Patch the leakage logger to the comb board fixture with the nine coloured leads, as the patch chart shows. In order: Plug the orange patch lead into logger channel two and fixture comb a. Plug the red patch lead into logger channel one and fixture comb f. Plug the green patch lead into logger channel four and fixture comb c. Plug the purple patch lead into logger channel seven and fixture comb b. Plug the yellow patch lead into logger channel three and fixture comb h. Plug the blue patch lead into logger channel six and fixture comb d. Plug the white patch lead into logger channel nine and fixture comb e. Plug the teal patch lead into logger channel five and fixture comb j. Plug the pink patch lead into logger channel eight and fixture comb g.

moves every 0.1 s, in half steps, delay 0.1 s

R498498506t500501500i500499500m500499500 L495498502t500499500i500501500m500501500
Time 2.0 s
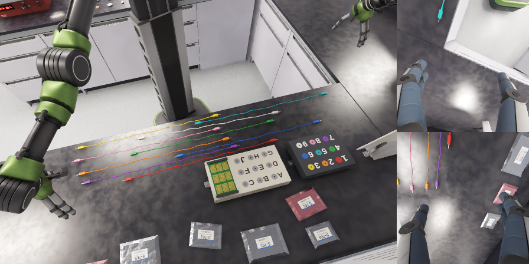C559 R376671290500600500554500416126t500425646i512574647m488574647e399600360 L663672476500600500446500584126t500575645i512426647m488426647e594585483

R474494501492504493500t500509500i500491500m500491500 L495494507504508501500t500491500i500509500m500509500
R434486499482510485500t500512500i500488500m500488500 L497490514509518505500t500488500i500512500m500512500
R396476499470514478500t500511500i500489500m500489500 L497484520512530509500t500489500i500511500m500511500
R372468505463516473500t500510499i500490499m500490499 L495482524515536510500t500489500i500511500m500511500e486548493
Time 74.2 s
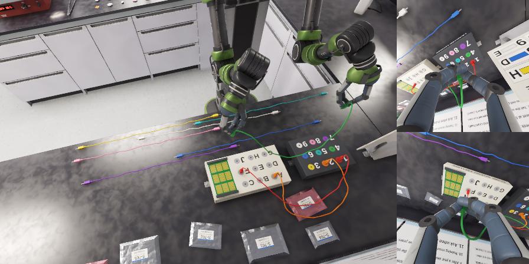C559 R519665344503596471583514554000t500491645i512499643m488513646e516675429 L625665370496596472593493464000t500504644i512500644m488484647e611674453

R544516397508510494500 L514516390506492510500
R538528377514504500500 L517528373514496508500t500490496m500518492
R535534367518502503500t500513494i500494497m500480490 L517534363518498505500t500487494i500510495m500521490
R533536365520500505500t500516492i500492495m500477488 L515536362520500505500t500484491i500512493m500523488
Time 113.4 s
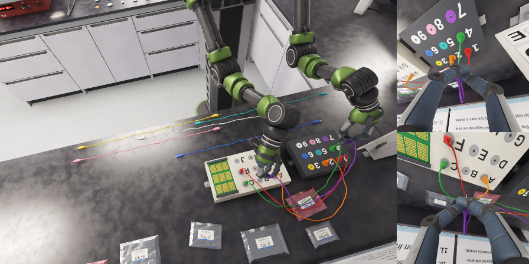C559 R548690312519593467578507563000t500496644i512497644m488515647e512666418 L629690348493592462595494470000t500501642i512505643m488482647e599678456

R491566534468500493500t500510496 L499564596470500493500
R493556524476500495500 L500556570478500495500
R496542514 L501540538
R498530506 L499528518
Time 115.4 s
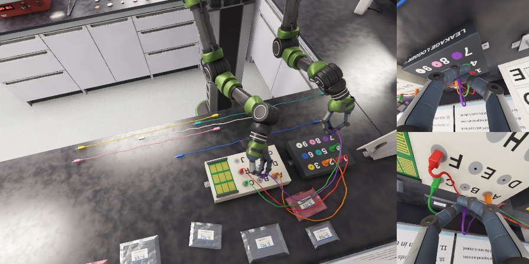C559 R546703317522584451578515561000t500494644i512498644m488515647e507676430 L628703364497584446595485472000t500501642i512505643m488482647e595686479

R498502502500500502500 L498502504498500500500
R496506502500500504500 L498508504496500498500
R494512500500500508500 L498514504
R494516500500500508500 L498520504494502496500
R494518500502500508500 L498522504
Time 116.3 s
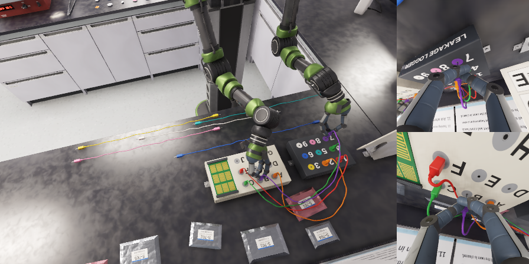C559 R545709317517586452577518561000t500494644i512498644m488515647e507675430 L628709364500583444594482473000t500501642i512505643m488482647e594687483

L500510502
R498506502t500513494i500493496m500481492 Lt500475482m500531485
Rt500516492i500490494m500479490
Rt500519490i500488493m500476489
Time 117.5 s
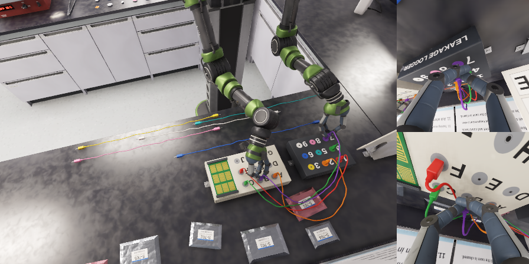C559 R545710317518585451577519561000t500496643i512496643m488515647e507675430 L628710364499582443595483473000t500501642i512505643m488482647e594687483

R498526498500500494500 L502524500498500506500
R496528500 L502526500
R498530500502500496500 L502528500500500504500
R498530498 L500528498
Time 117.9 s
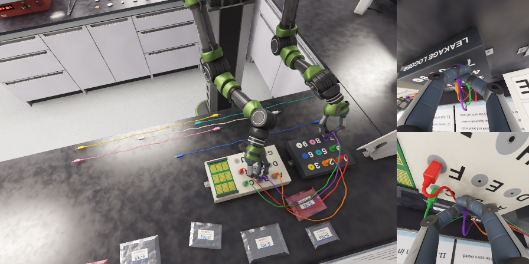C559 R545711317521584450578516561000t500496643i512496643m488515647e506676430 L628712364496581441595485473000t500501642i512505643m488482647e594687484

R498528498502500500500t500527482m500471486
hold
hold
hold
R500514500 L500512500
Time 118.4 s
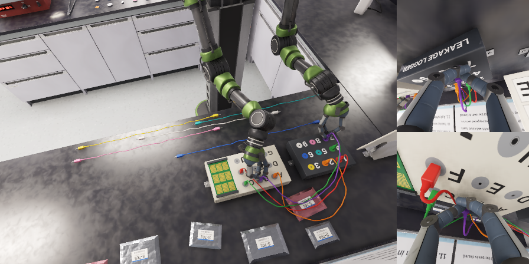C559 R545712317522584450578516561000t500497642i512496643m488516647e506676430 L628713364496580441595485473000t500501641i512505643m488482647e594687484

R500506500 L500506502
R500500500 L500500502
R498494502 L498494502
R498494502 L498494504
hold
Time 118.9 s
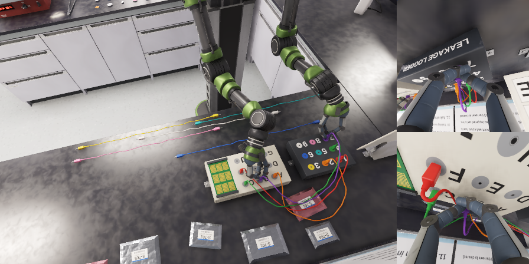C559 R545712317522584451578515561000t500497642i512496643m488516647e506676431 L628712364496581442595486473000t500501641i512505643m488482647e594687484

hold
hold
Rm500469485
Rt500520488i500487492m500476490 L500496502t500480488i500513492m500524491
R500498502t500507496i500495497m500491497 Lt500493497i500505498m500508498
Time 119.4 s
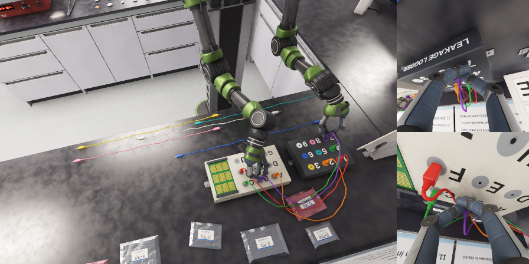C559 R545712317521585451578515561000t500497642i512496643m488516647e506676431 L628712364496581442595486473000t500501642i512505643m488482647e594687484

Rt500499500i500501500m500501500 L500498502t500501500i500499500m500499500
R498500500t500498500i500502500m500502500 L500500502t500502500i500498500m500498500
Rt500497500i500502500m500503500 Lt500503499i500498499m500497499
Rt500497499i500503499m500504499 Lt500504499i500497499m500497499
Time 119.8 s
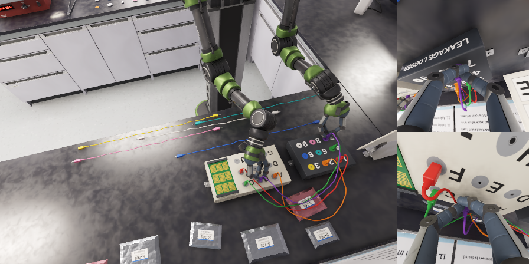C559 R545712317521585451578516561000t500495643i512499644m488518648e506676431 L628712364496581442595485473000t500503642i512502644m488479648e594687484

R500500502t500490501i500515501m500507499 L498498502t500512502i500484502m500493499
R502494504t500488502i500518502 L494492504502500500500t500514503i500481503
R502486504500498498500t500489503i500517504m500502500 L492482504506500498500t500514504i500481504m500498500
R504480504i500509502m500497500 L490476502508500498500t500509502i500489502m500503500
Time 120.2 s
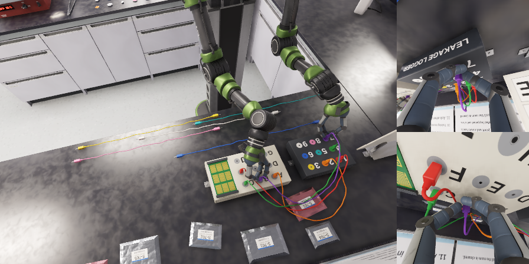C559 R545712317521585451578516561012t500487643i512508644m488524647e506676431 L628712364496581442595486473010t500511643i512493644m488474647e594687484

R502478504m500494500 L490476502508500496500i500495501m500506500
R502484504500500498500m500494500 L492482502t500502501m500507500
Lt500500501m500506500
hold
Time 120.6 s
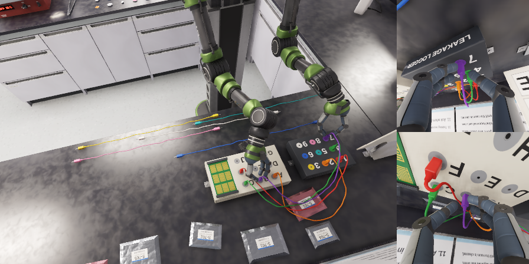C559 R546709317522584451577515562020t500482645i512517646m488519647e506676431 L626709364497584446595485472022t500519645i512482646m488479647e594687481

hold
R500498502
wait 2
R498492504 L498492502
R498482506 L498482506
R496464514 L496464514
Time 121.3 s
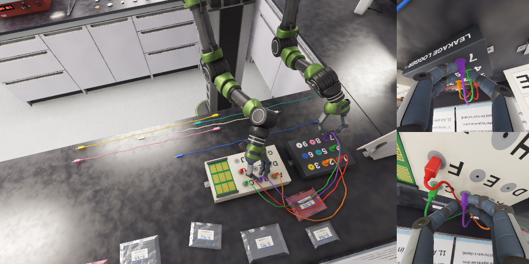C559 R546708317523584451578515561019t500482645i512517646m488518647e506676431 L626708364497584446595485472020t500519646i512482646m488482647e594687481

R495446524 L493446524
R491426542 L489426542
R486412558 L486412556
R478412569502496504500 L484412569504504498500
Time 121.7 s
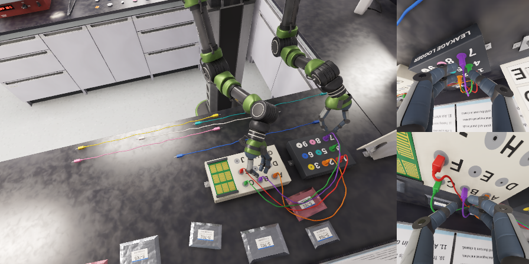C559 R545701320523584451578515561019t500482645i512517646m488518647e506677432 L625701367497584446595485472020t500519646i512482646m488482647e594687482

R467422575504492508500 L481424575508506494500
R457448571509488518500 L482448569516512489500
R448472564513482524500 L484472559523516481500
R440494554517478533500 L486492550529520477500
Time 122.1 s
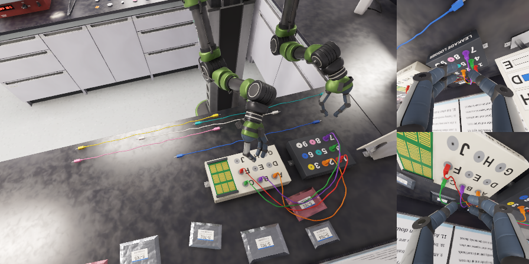C559 R541689331521586453575517564019t500482645i512517646m488518647e503680437 L623688378498586449594484469020t500519646i512482646m488482647e593687486

R436506548519476537500 L489506542531524473500
R434512546519474539500 L489512540533524473500
R434512546519474539500 L489514540533526473500
R432514546521474539500 L489514540533526473500
